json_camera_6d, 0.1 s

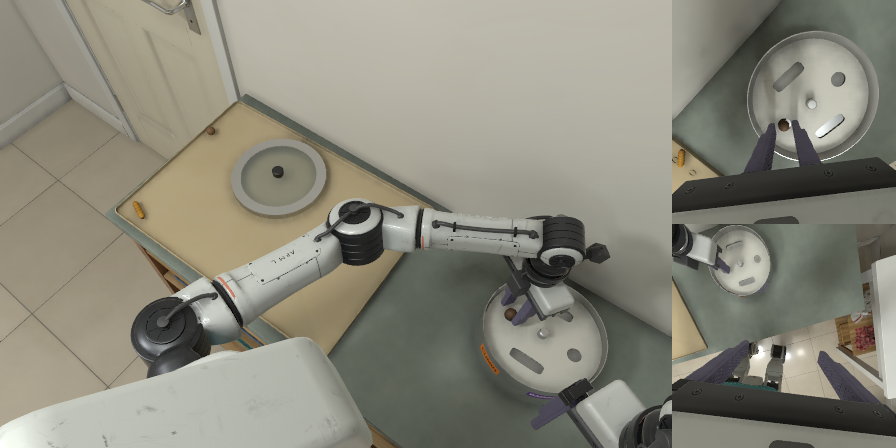R 280 287 581, 3 53 85, 46 75 -48, 128. L 334 161 963, 3 52 85, 32 80 -50, 30. Base. Camera 1808, -3 -53 -85
{"right": {"position": [0.280, 0.287, 0.581], "rotation": [0.886, -0.406, 0.223, 0.462, 0.746, -0.479], "gripper": 0.128}, "left": {"position": [0.334, 0.161, 0.963], "rotation": [0.947, -0.286, 0.144, 0.319, 0.802, -0.504], "gripper": 0.030}, "base": [0.000, 0.000, 0.000]}

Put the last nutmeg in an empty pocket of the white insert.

{"right": {"position": [0.280, 0.287, 0.581], "rotation": [0.886, -0.406, 0.222, 0.462, 0.746, -0.479], "gripper": 0.128}, "left": {"position": [0.325, 0.137, 0.936], "rotation": [0.944, -0.293, 0.148, 0.328, 0.800, -0.503], "gripper": 0.030}, "base": [0.000, 0.000, 0.000]}
